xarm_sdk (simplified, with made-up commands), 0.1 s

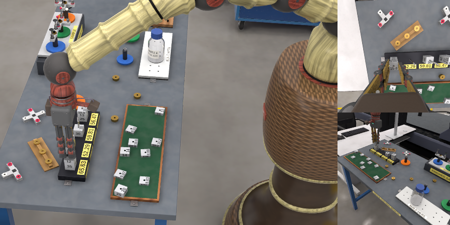R 792 268 98, 0 0 -100, -3 -100 0, 27. Camera 529 1379 1231, -1 -75 -66, -100 -3 4
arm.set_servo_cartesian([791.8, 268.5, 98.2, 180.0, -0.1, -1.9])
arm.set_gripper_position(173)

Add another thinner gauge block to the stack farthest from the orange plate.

arm.set_servo_cartesian([791.3, 268.4, 90.8, 180.0, -0.2, -1.9])
arm.set_gripper_position(115)
